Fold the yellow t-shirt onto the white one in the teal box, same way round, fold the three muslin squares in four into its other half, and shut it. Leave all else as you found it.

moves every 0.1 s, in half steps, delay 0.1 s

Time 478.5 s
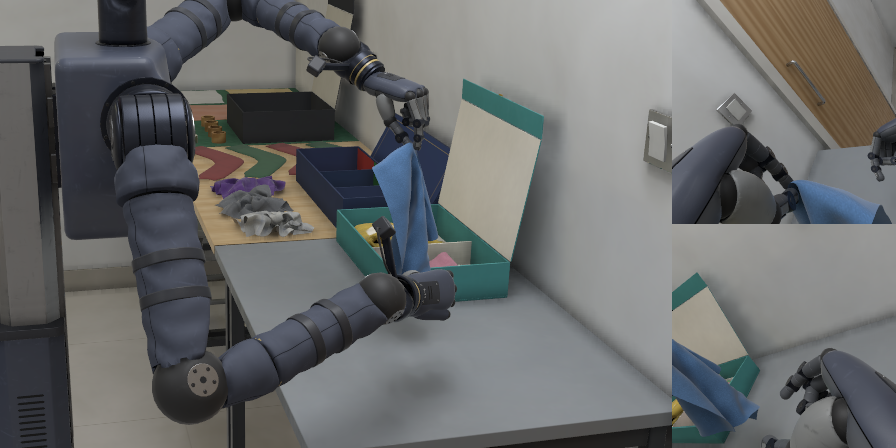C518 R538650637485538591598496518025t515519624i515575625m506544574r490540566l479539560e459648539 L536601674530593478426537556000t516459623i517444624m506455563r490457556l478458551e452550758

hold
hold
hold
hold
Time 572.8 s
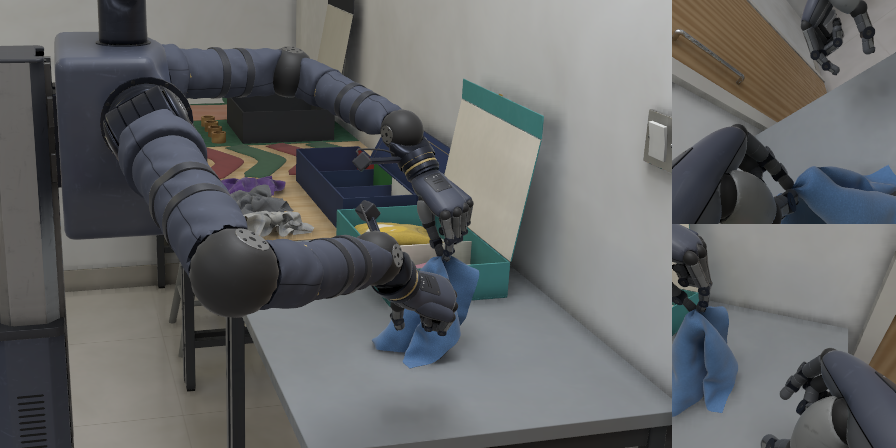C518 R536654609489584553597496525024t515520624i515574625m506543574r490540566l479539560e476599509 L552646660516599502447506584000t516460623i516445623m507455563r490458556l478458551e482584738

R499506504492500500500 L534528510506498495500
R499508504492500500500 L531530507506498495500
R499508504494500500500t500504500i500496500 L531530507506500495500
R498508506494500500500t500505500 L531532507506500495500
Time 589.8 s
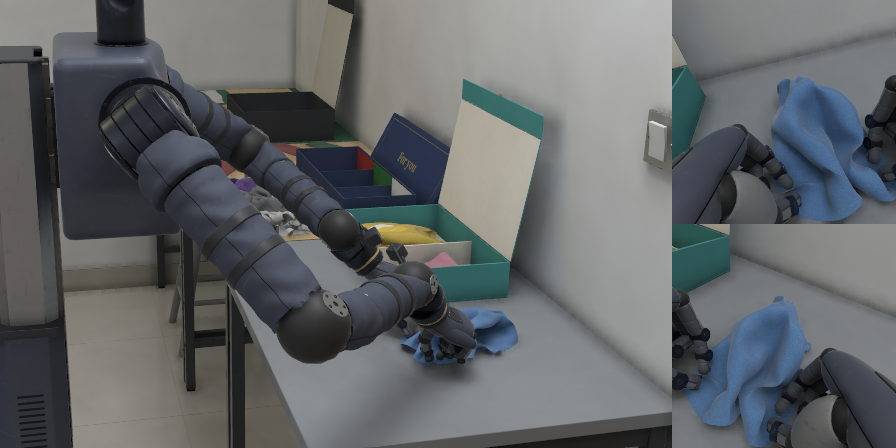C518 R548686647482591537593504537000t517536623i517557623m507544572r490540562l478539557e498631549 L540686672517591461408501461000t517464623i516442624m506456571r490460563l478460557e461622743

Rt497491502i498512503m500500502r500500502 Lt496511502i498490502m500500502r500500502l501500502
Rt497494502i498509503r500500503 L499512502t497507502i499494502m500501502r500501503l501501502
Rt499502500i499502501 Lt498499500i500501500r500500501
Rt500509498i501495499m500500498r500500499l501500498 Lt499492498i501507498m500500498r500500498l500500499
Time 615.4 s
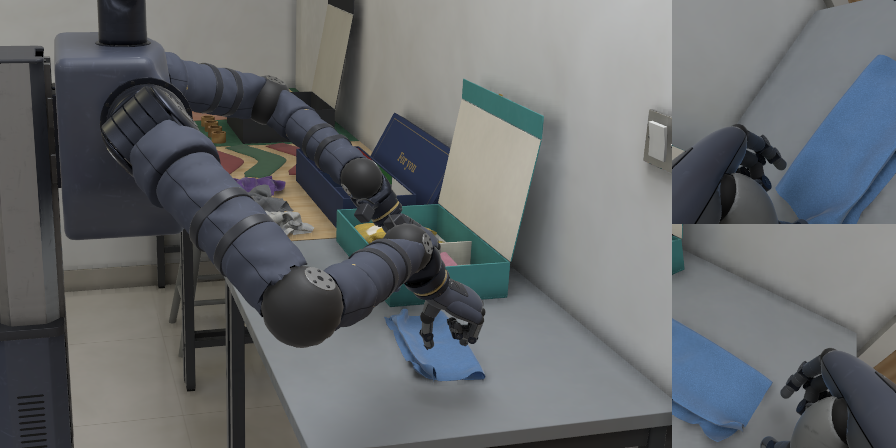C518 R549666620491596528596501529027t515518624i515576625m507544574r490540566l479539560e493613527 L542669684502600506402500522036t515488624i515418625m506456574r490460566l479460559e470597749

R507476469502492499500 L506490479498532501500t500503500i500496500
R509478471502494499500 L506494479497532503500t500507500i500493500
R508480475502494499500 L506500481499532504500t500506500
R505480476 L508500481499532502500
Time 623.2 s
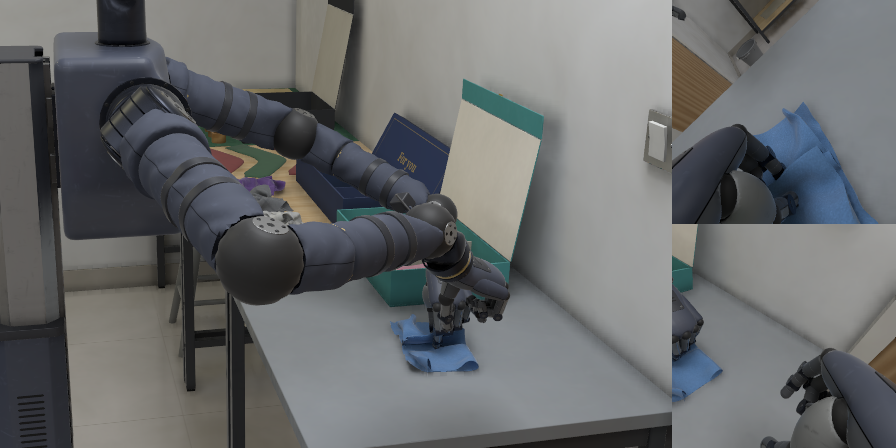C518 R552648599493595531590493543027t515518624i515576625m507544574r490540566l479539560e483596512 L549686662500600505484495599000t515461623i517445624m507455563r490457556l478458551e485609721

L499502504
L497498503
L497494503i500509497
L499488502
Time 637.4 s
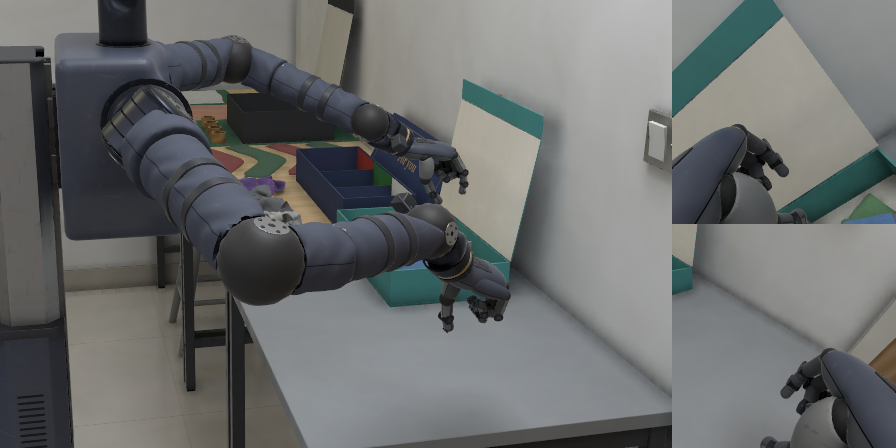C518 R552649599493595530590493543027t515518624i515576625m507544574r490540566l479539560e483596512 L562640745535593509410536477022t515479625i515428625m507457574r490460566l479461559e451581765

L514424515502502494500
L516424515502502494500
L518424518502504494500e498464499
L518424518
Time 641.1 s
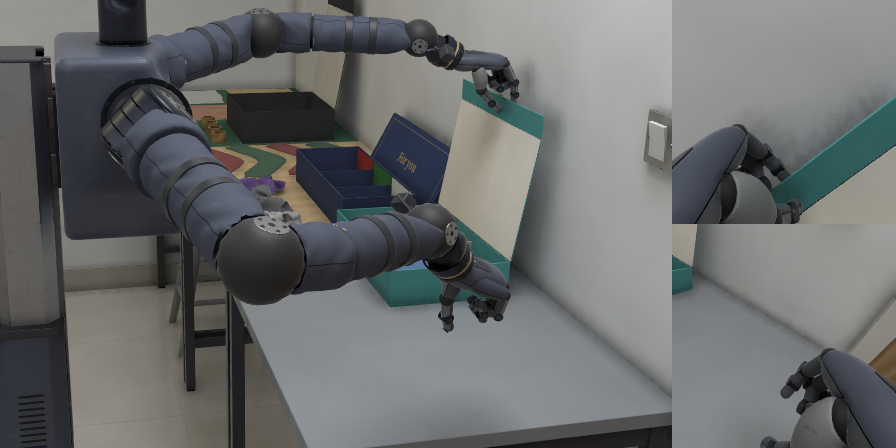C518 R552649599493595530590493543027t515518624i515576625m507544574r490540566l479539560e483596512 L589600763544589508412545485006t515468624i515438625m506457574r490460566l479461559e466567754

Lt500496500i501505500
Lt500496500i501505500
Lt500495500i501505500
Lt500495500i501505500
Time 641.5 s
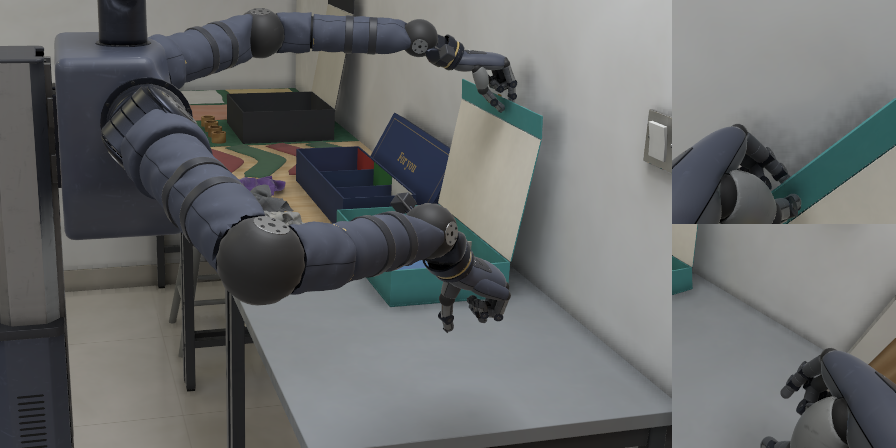C518 R552649599493595530590493543027t515518624i515576625m507544574r490540566l479539560e483596512 L589600763544589508412545485000t515463625i516444626m506457574r490460566l479461559e466567754

Lt500495500i501505500
Lt500498499i500503499
Lt500495498i500507497m500500498r500500498l500500498
Lt500494497m500500497r500500497
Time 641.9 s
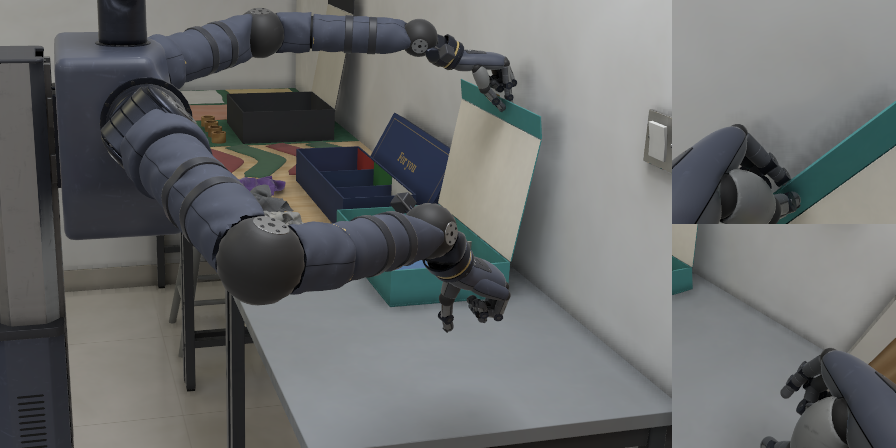C518 R552648599493595531590493543027t515518624i515576625m507544574r490540566l479539560e483596512 L589600763544589508412545485000t515463625i517448626m506457573r490460566l479461559e466567754

Li501502498m500500497r500500497l501500497
Li500501499m500500497r500500497
Lt501491498i500500499m500500497r500500497l501499498
hold
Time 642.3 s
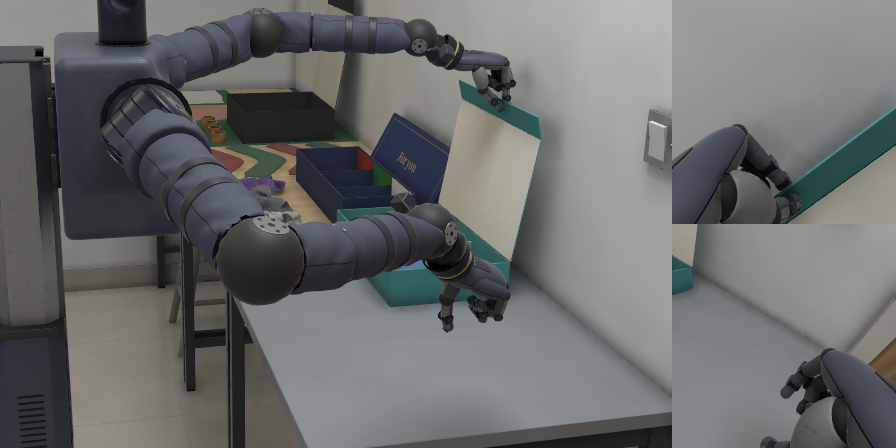C518 R552648599493595531590493543027t515518624i515576625m507544574r490540566l479539560e483596512 L588600763544589508412545485000t515464625i517450625m506457569r490460562l479460556e466567754

Li500500499m500499498r500499498l500499498
hold
L500502500
L490500497
L478498496501500496500e474484517
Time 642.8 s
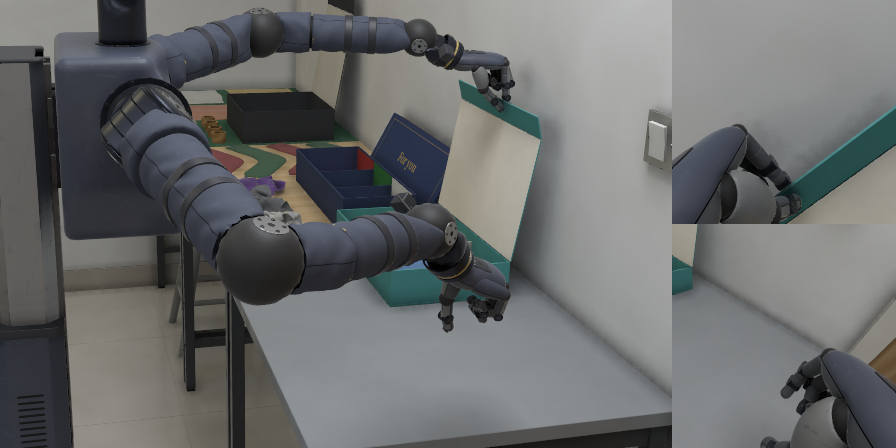C518 R552649599493595531590493543027t515518624i515576625m507544574r490540566l479539560e483596512 L588600762544590508412545485000t515464625i517449625m506456567r490459560l479459554e465567755

L463496491502500494500
L450494487502502492500
L444496485500502492500
L446500486501500490500i500500499m500500499r500499499
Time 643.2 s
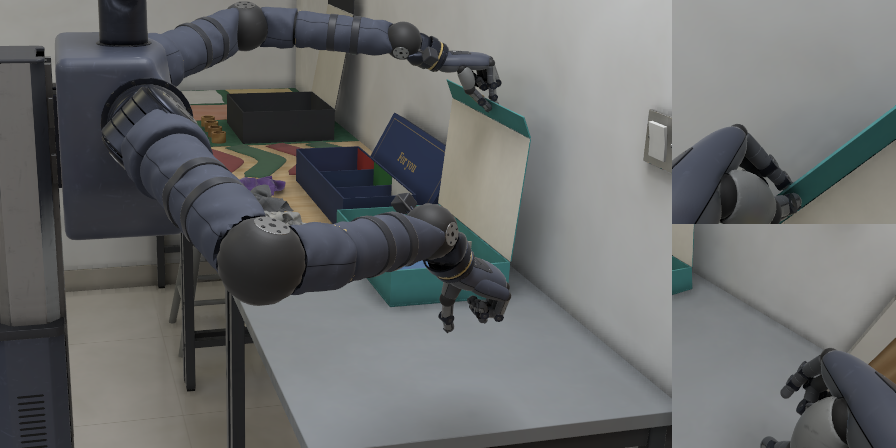C518 R552649599493595531590493543027t515518624i515576625m507544574r490540566l479539560e483596512 L579599760549587509414549486000t516463625i517449625m506456567r490459560l479459554e455565762

L446504486501500490500
L446506486500500492500
L446508486500502492500
L448510486502502492500
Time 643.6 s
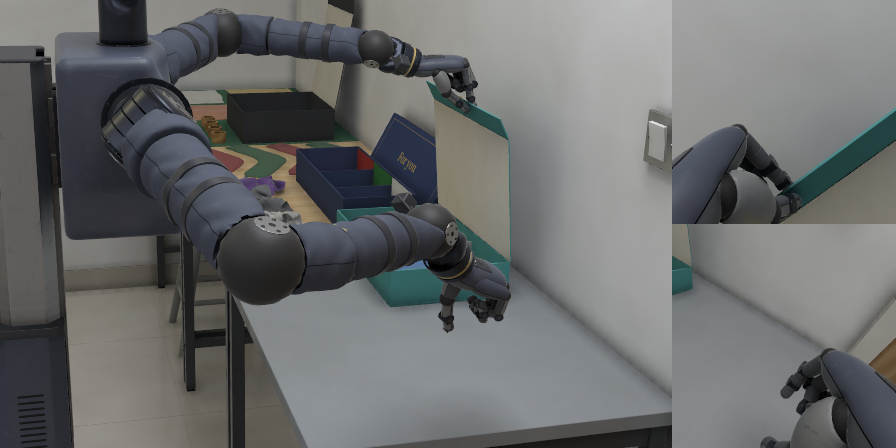C518 R553649599493595531590493543027t515518624i515576625m507544574r490540566l479539560e483596512 L567600757555583509418556486000t516463625i517449625m506456566r490458559l479459554e443570768

L448512486502500492500
L450516487500500492500
L450518487500500492500e450522514
L450520487501500490500e450520512
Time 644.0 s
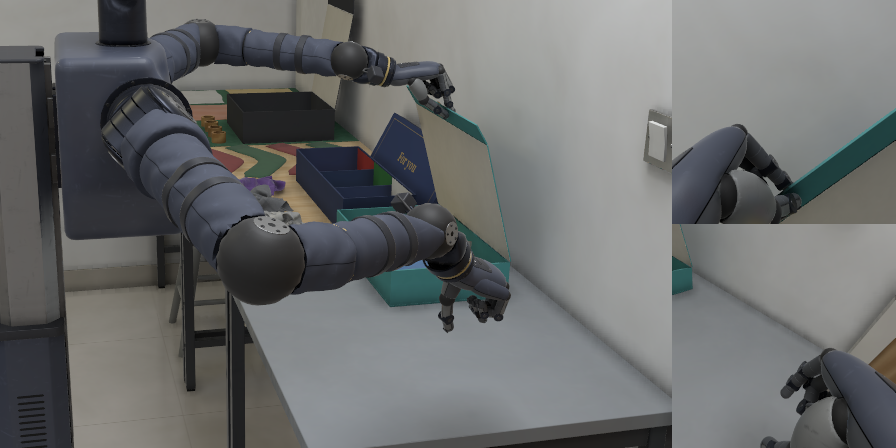C518 R552648599493595531590493543027t515518624i515576625m507544574r490540566l479539560e483596512 L557603754560579510422561487000t516463625i517449625m506456566r490458559l479459554e432576771

L450522487501502490500e453518509
L452526487502502492500
L453526488502500492500
L453528488500500492500
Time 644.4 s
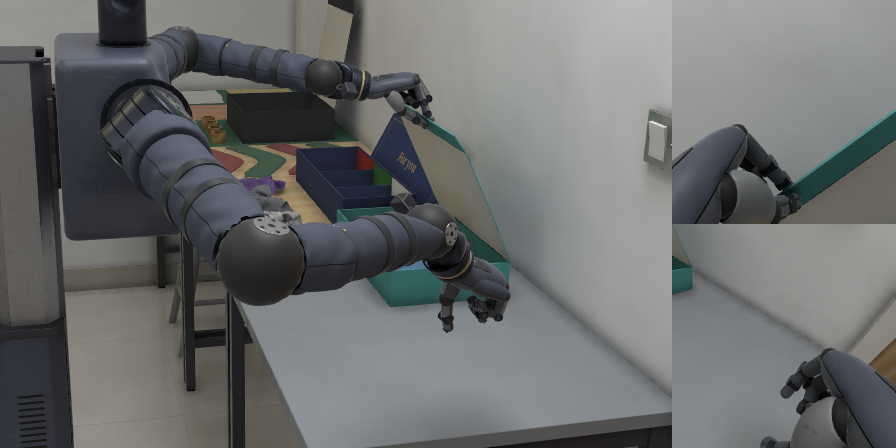C518 R552649599493595531590493543027t515518624i515576625m507544574r490540566l479539560e483596512 L546608751565575511426566488000t515463625i517449625m506456566r490458559l479459554e422580773

L455530490500500492500
L457532489502500492500
L467528492502500492500
L476520495
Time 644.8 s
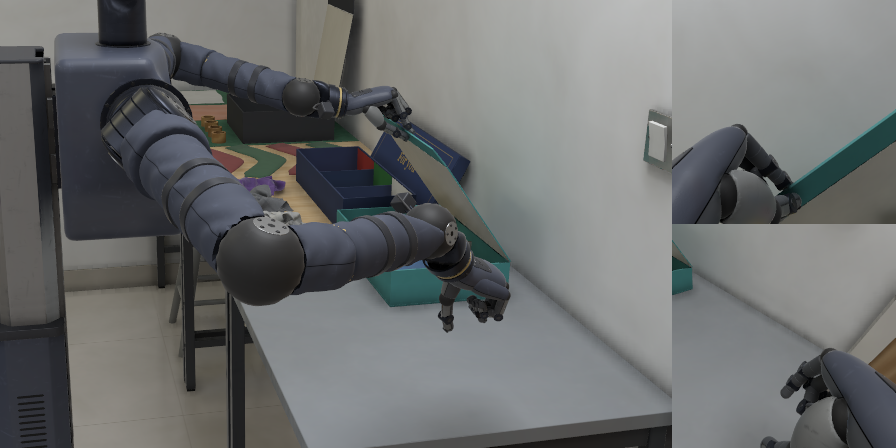C518 R552648599493595531590493543027t515518624i515576625m507544574r490540566l479539560e483596512 L538614749570571512430571489000t516463625i517449625m506456566r490458559l479459554e415583773

L488510498499502498500
hold
L500500500500500500500
hold
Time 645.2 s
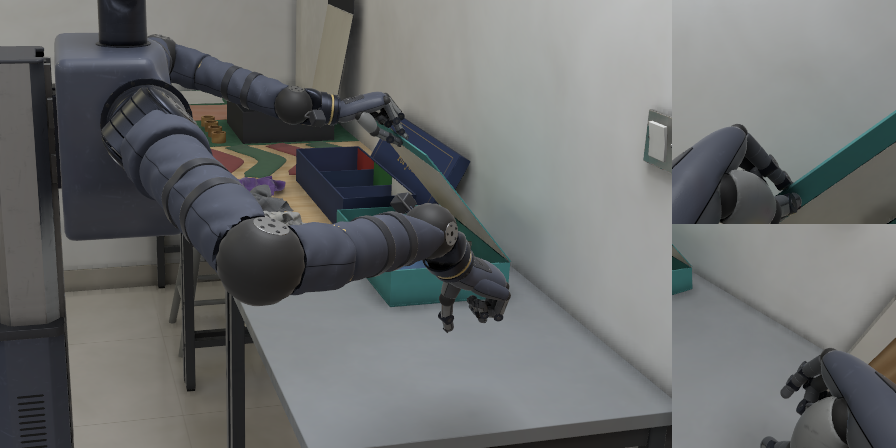C518 R552649599493595531590493543027t515518624i515576625m507544574r490540566l479539560e483596512 L536615749571570512431572489000t516463625i517449625m506456566r490458559l479459554e413583773

hold
L492508498501500498500
L482518497501500496500
L471528493502500494500
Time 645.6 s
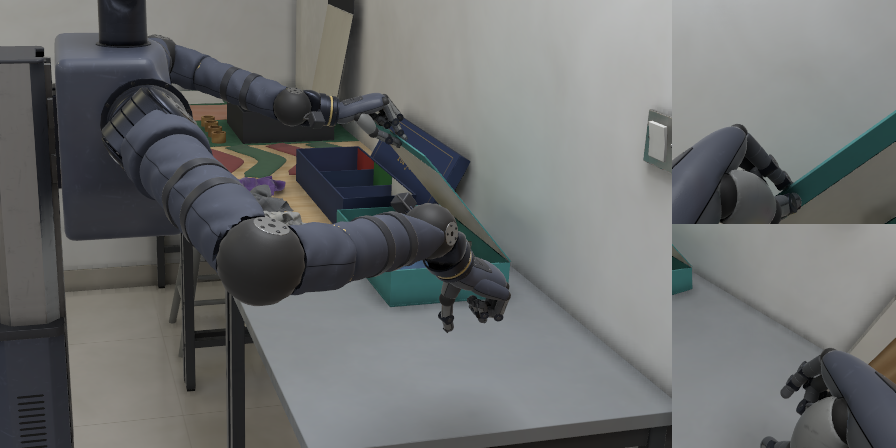C518 R552649599493595531590493543027t515518624i515576625m507544574r490540566l479539560e483596512 L534617748572569512432573489000t516463625i517449625m506456566r490458559l479459554e412584773

L465536491500500494500
L463542491500500494500
L465544491502502494500
L465546491502502494500
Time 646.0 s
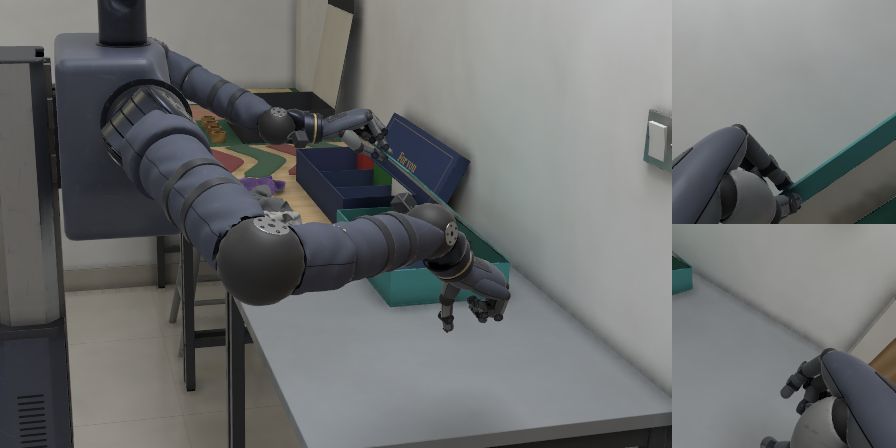C518 R552649599493595531590493543027t515518624i515576625m507544574r490540566l479539560e483596512 L527625746575565512435576490000t516463625i517449625m506456566r490458559l479459554e408585773

L467546492500500494500
L471548493500500494500
L473550494502500494500
L475550494502500494500
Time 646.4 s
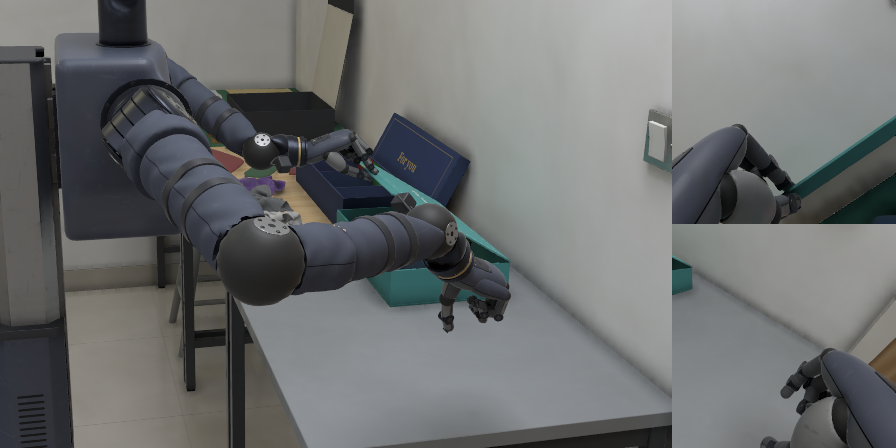C518 R552648599493595531590493543027t515518624i515576625m507544574r490540566l479539560e483596512 L520635745578562512439579490000t516463625i517449625m506456566r490458559l479459554e407587773

L476550495502500494500
L478550496502500494500
L483550495500500494500
L485548495500500494500e521520498
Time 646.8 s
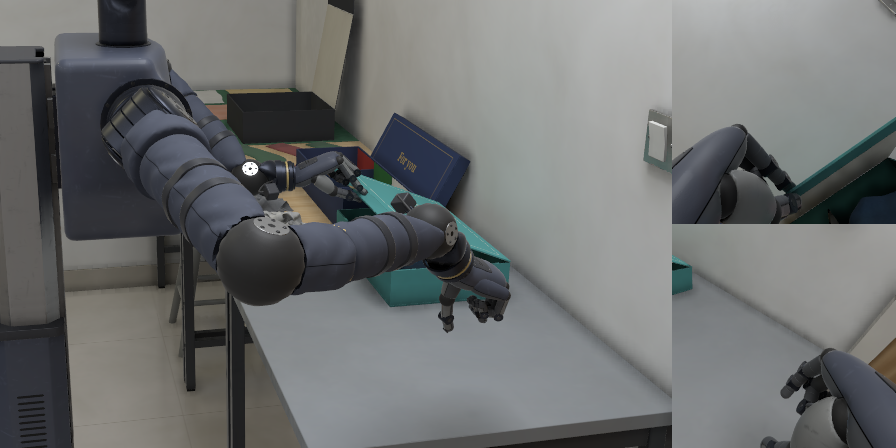C518 R552649599493595531590493543027t515518624i515576625m507544574r490540566l479539560e483596512 L516646743581558513443582491000t516464625i517449625m506456566r490458559l479459554e409592772

L487544496e521516498
L490540497501500496500
L492540498501500496500
L494536500
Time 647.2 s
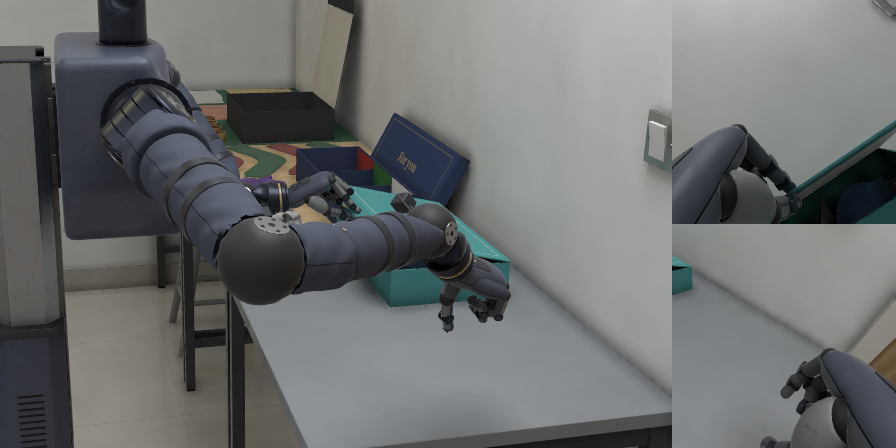C518 R552649599493595530590493543027t515518624i515576625m507544574r490540566l479539560e483596512 L513655743583555513446584492000t516464625i517449625m506456566r490458559l479459554e413596771

L496532501
L496530499500500500500
L498526499
L498524499
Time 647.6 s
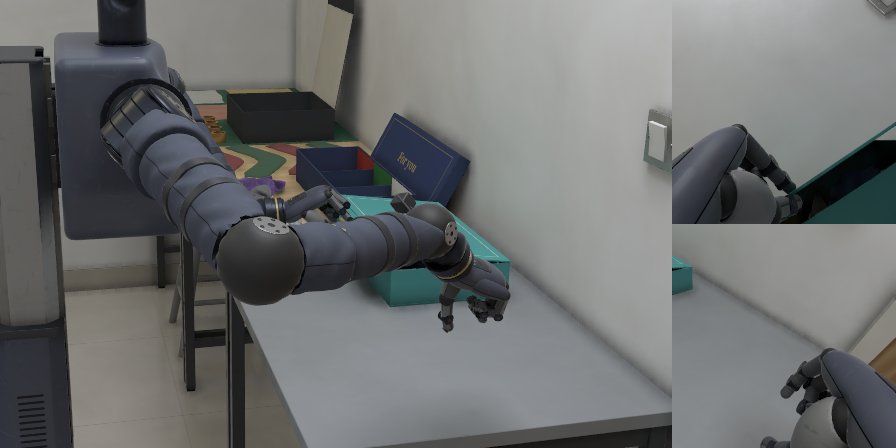C518 R552649599493595530590493543027t515518624i515576625m507544574r490540566l479539560e483596512 L512661743583554513447584492000t516465625i517449625m506456566r490458559l479459554e416600771

L500522500
L500518500
L500516500
L502516501
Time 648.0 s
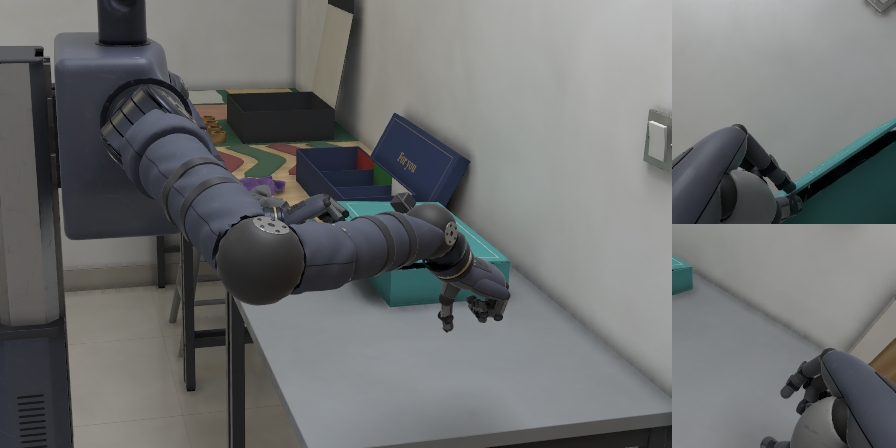C518 R552648599493595531590493543027t515518624i515576625m507544574r490540566l479539560e483596512 L512665742583554513447584492000t516465626i517449625m506456566r490458559l479459554e417602770

L502514501
L502510501
L502510501
L502510501
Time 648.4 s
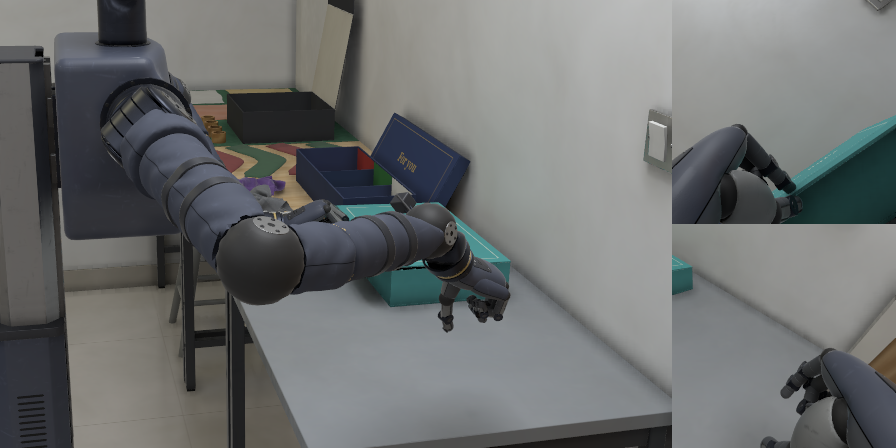C518 R552648599493595531590493543027t515518624i515576625m507544574r490540566l479539560e483596512 L512667742583554513447584492000t516466626i517449625m506456566r490458559l479459554e418604769

L502508501
L502506501
hold
hold
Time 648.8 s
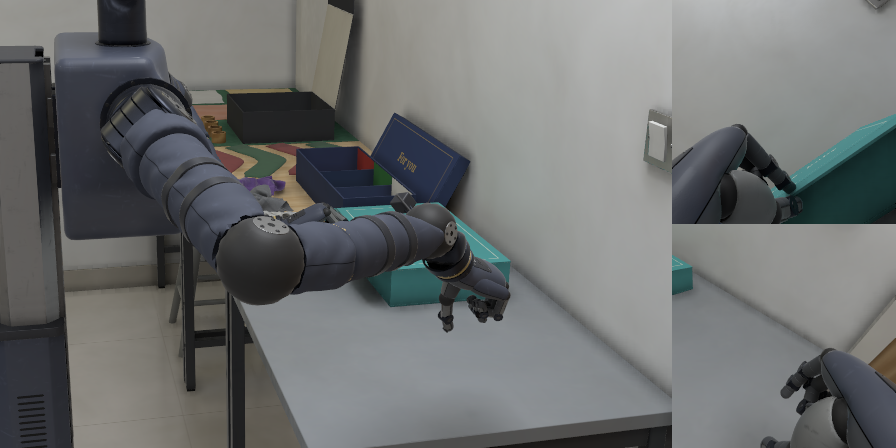C518 R552648599493595530590493543027t515518624i515576625m507544574r490540566l479539560e483596512 L512669742583554513447584492000t516466626i517449625m506456566r490458559l479459554e419605769

L499500502499500502500t500491497
L499502502499500504500t500497499
L498504499t500501500i500499500
L494508498t500502500i500498501
L492510498t500502500i499496501
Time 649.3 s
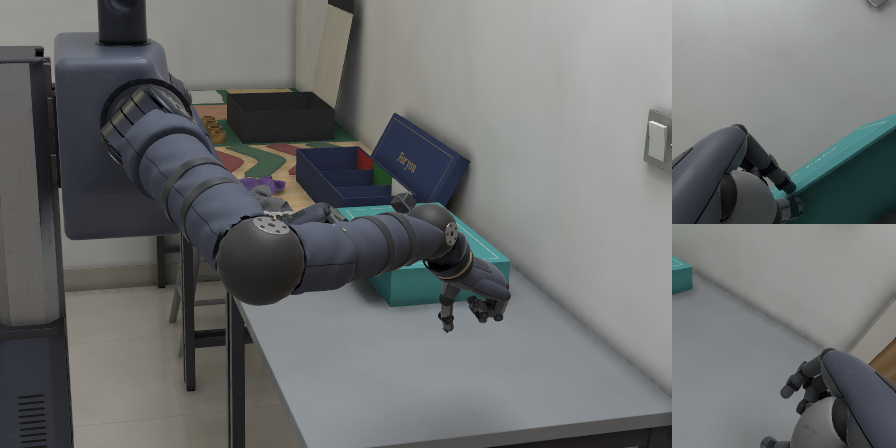C518 R552648599493595531590493543027t515518624i515576625m507544574r490540566l479539560e483596512 L512669742583555513446584491002t515469626i517449625m506456566r490458559l479459554e418604769

L492510498t500503500i499495501
L494508498t500508499i498484500m500501504r500500502l500500502
L494506498t500509498i498481498m500501505r500500503l500500503
L494506498t500504499i499487499m500500502r499500504
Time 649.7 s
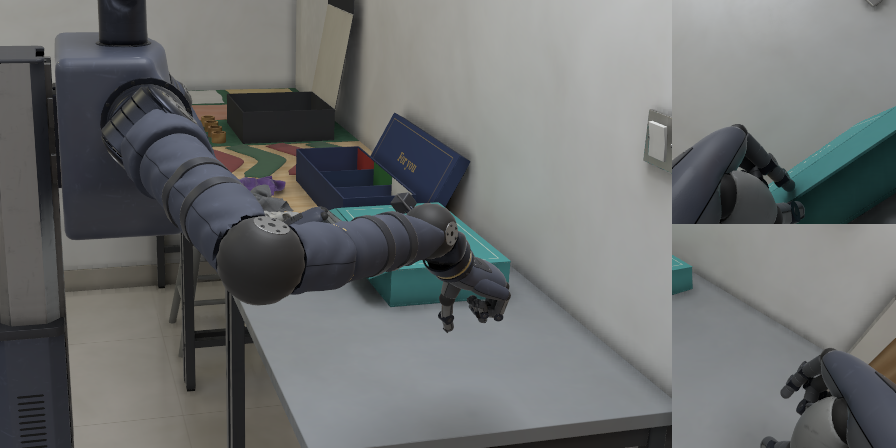C518 R552649599493595530590493543027t515518624i515576625m507544574r490540566l479539560e483596512 L510671742582555513446583491012t515475625i515439627m506456569r490459560l479459555e418605769

L494508498t500498499i500497499m500500502
L496510499t500496500m500500502r500500502l500500502
L498510499499500502500m500501503r500500502
L500510500m500500502
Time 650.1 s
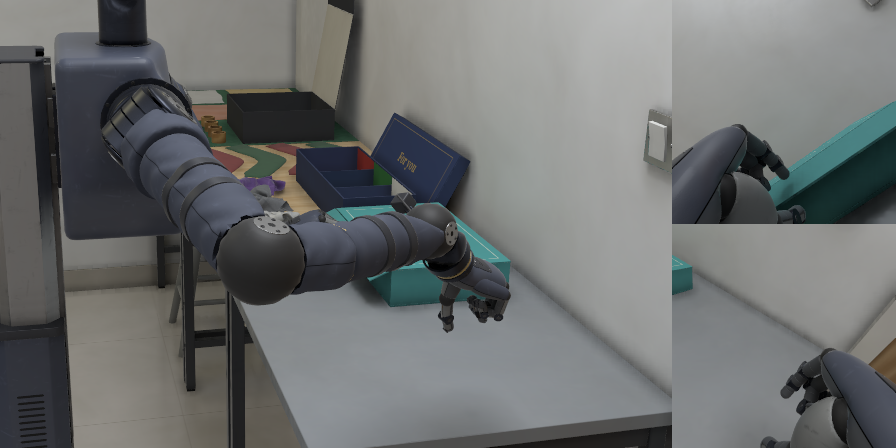C518 R552649599493595530590493543027t515518624i515576625m507544574r490540566l479539560e483596512 L509673742582555513445583491016t515475624i515431625m506457572r490459564l478460558e419606768

L502512501499500502500i500501500m500499502r500501501l500501501
L504512501501500504500r500501501
L506512502
L508510502499500504500l501501501
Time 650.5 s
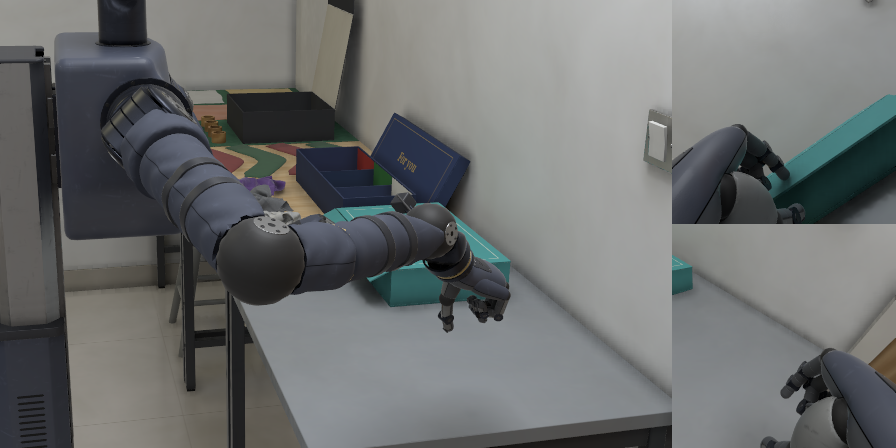C518 R552649599493595530590493543027t515518624i515576625m507544574r490540566l479539560e483596512 L510675742581557513443582491015t515474625i515432625m506456574r490459565l478460559e420607768

L508510502498500506500
L508508502
L508506502501500504500e510496501
L508506502499500504500
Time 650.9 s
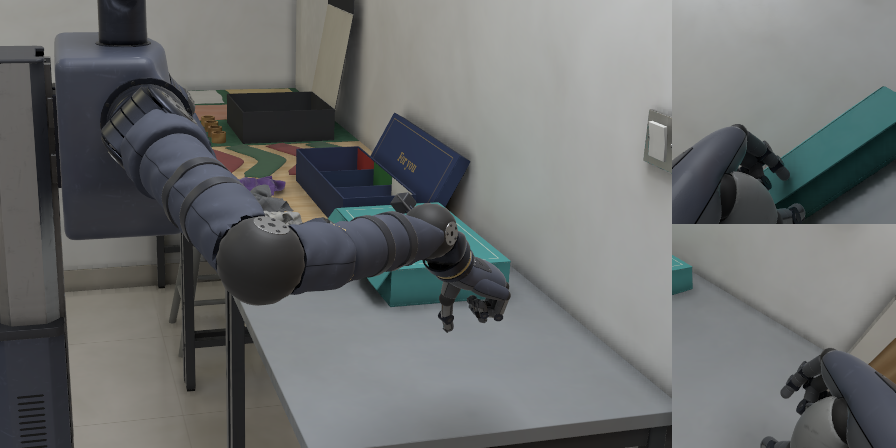C518 R552649599493595530590493543027t515518624i515576625m507544574r490540566l479539560e483596512 L511678742579560512441580491015t515474625i515432625m506456574r490460566l479461560e421607768

L508504502499500504500
L508504502
L508502502499500502500
L506504500
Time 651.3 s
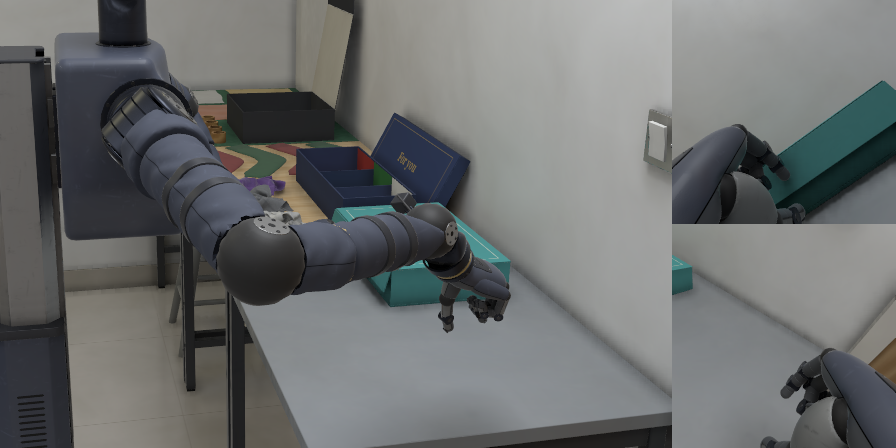C518 R552649599493595530590493543027t515518624i515576625m507544574r490540566l479539560e483596512 L513679743578562512439579491015t515474625i515432625m506456574r490460566l479461560e422607768

L506502500
L504502501
L503500503
hold
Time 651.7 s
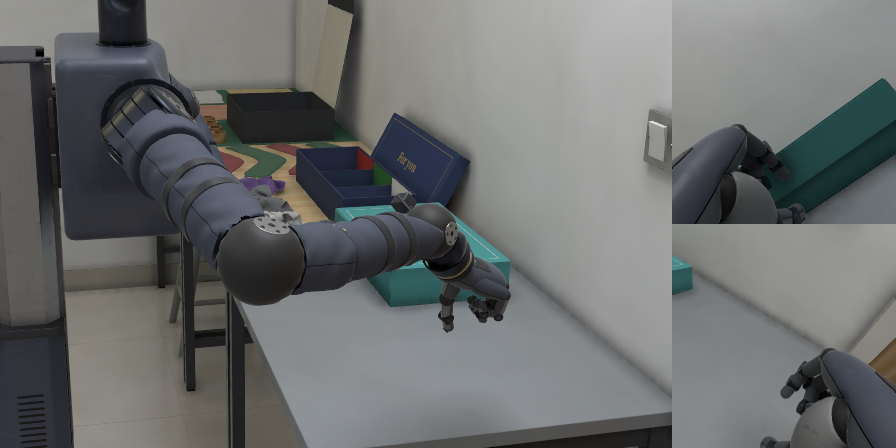C518 R552649599493595530590493543027t515518624i515576625m507544574r490540566l479539560e483596512 L514679743578562512439578490015t515474625i515432625m506456574r490460566l479461560e423608768

hold
L500500500
hold
L498498499
L490490497501500502500
L479480494501500504500t500504500i500495500
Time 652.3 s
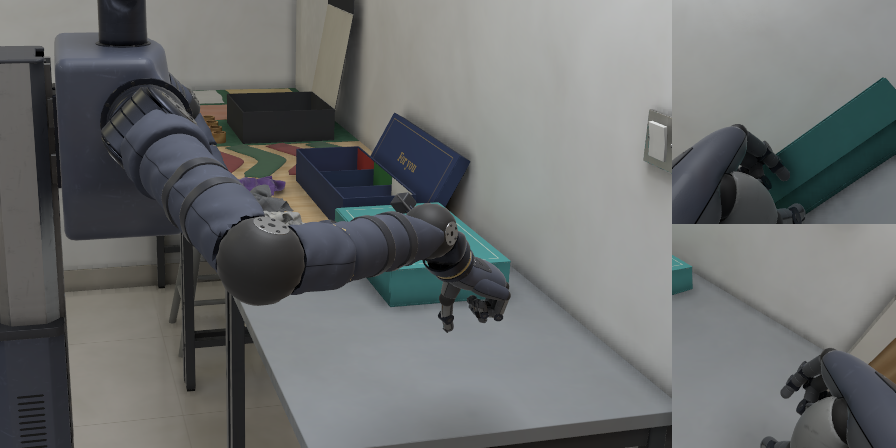C518 R552649599493595530590493543027t515518624i515576625m507544574r490540566l479539560e483596512 L514679743577562512439578490015t515474625i515432625m506456574r490460566l479461560e422607768

L469466491500500508500t500512500i500488500
L464454489498500512500
L467446490498500514500
L472444489497502516500
